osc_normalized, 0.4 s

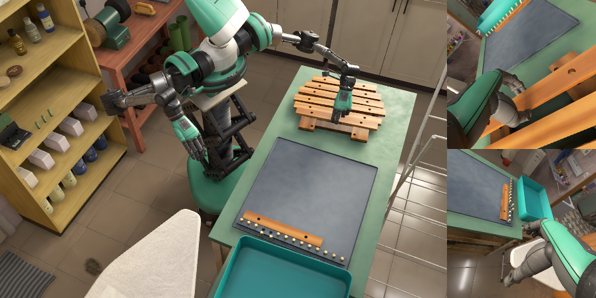R 345 -397 272, 0 0 -100, 100 0 0, 96, tips 15 -12 123, 21 106 124, 4 106 125, -12 107 122, -28 104 102. L 516 276 60, 1 -1 -100, -49 87 -1, 35, tips 15 -22 124, 24 -72 125, 7 -72 126, -10 -43 56, -22 -42 51. Base. Camera 1208 -913 1449, -51 38 -77, 66 75 -6

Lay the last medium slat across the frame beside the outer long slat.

[0.000, 0.000, 0.000, 0.000, 0.000, 0.000, -1.00, 0.000, 0.000, 0.000, 0.000, 0.000, 0.000, 0.000, 0.000, 0.000, 0.000, 0.000, 0.000, 0.000, 0.000, 0.000, -0.004, 0.007, -0.007, 0.000, 0.000, 0.000, 0.58, 0.000, 0.000, 0.000, 0.000, 0.000, 0.000, 0.000, 0.000, 0.000, 0.000, 0.000, 0.000, 0.000, 0.000, 0.000, 0.000, 0.000, 0.000]
